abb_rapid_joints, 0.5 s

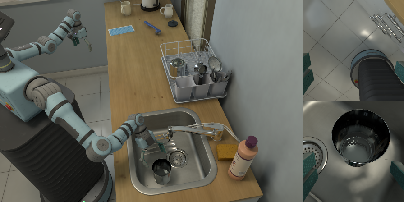R joints -17 61 98 26 -91 110, 227 -593 111, -13 -56 -82, -98 18 3, 110. L joints 69 0 46 0 -115 0, 552 212 273, 0 0 -100, 0 -100 0, 120. Torso joints 350. Camera -233 -958 1189, 52 42 -74, 58 -81 -5
T_ROB_R: MoveAbsJ [-16.6,60.6,97.9,25.9,-90.9,110.1], vmax, fine, tool0;
T_ROB_R: g_MoveTo 109.8;
T_ROB_L: MoveAbsJ [68.6,0.0,45.9,-0.1,-114.6,0.0], vmax, fine, tool0;
T_ROB_L: g_MoveTo 120.0;
Set_torso [349.8];

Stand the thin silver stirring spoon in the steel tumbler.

T_ROB_R: MoveAbsJ [-8.7,58.0,98.6,35.0,-89.6,85.0], vmax, fine, tool0;
T_ROB_L: MoveAbsJ [68.7,0.0,45.9,0.0,-114.5,0.0], vmax, fine, tool0;
